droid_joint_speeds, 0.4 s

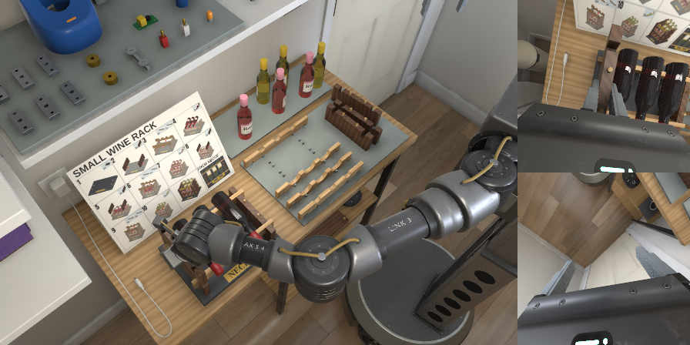R joints 141 54 -142 119 -71 21 -172, 431 -420 291, 0 0 -100, 68 74 0, 110. L joints 82 70 -86 58 -61 9 -111, 565 678 161, 43 -7 -90, -18 -98 -1, 18. Torso joints 876. Base. Camera 135 903 1216, 34 -42 -84, -78 -62 0

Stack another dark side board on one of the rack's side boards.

[0.00, 0.00, 0.00, 0.00, 0.00, 0.00, 0.00, 0.00, -0.03, 0.00, 0.00, -0.01, 0.04, 0.03, 0.00, 1.00, 0.000, 0.000, 0.000, 0.000]
